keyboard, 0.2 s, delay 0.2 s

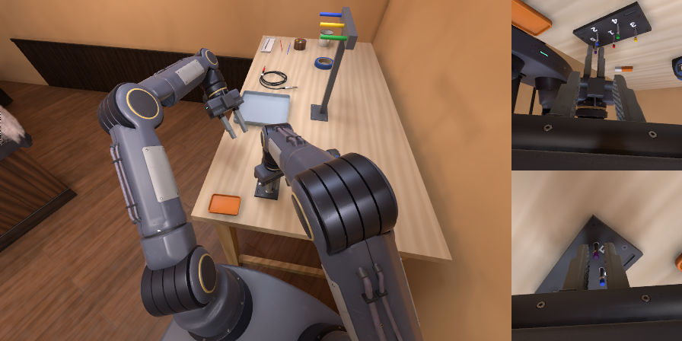R 54 590 392, 0 100 0, -85 0 -53, 16. L -55 462 521, 46 71 -54, 76 0 65, 36. Camera 627, 0 79 62, 100 0 0

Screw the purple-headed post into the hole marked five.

R> q23
